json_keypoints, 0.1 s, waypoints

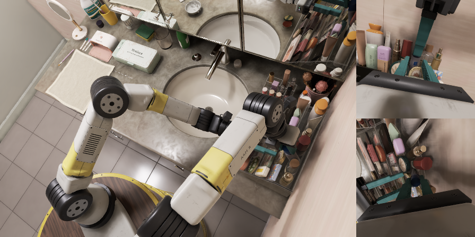R 764 -140 1058, 17 -28 -95, 42 -85 32, 26. L 747 -109 1023, 50 -86 -3, -87 -50 -1, 39. Camera 531 -258 1937, 2 44 -90, 80 -54 -25
{"right": {"points": [743.3, -106.4, 1171.3, 754.0, -119.9, 1050.3, 773.4, -159.3, 1065.3]}, "left": {"points": [687.2, -5.7, 1026.6, 721.8, -124.3, 1022.8, 773.0, -94.6, 1023.1]}}

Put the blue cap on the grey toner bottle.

{"right": {"points": [745.0, -107.5, 1170.1, 760.0, -130.2, 1052.8, 768.5, -147.4, 1058.9]}, "left": {"points": [688.4, -7.7, 1027.0, 721.9, -126.6, 1022.9, 773.4, -97.4, 1022.9]}}
